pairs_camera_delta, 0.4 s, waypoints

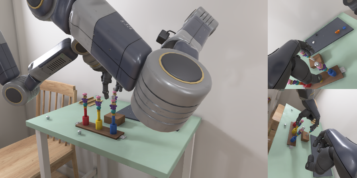R 58 -16 644, -13 91 38, -63 -38 68, 14, tips 17 27 106, 17 67 108, 6 44 74, -10 40 66, -21 39 59. L -81 11 752, 5 94 34, -47 32 -82, 66, tips 15 -6 124, 24 -88 126, 6 -87 125, -10 -41 65, -22 -39 60. Base. Camera 391, 2 -97 -26

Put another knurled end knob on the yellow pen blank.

R: position x=-2 y=-1 z=+0 rotation rx=-0.1 ry=+0.4 rz=+0.5 grip=+1 thumb thumb_x=+0 thumb_y=+0 thumb_z=+0 index index_x=+0 index_y=+0 index_z=+0 middle middle_x=+0 middle_y=+0 middle_z=+0 ring ring_x=+0 ring_y=+1 ring_z=+0 little little_x=-1 little_y=+1 little_z=-1 | L: position x=+0 y=+14 z=+4 rotation rx=-3.4 ry=-8.6 rz=+0.5 grip=-33 thumb thumb_x=+0 thumb_y=-16 thumb_z=+0 index index_x=+0 index_y=+19 index_z=+0 middle middle_x=+0 middle_y=+19 middle_z=+0 ring ring_x=+0 ring_y=+0 ring_z=+0 little little_x=+0 little_y=+1 little_z=-1 | base forward=+0 left=+0 turn_left=+0.0
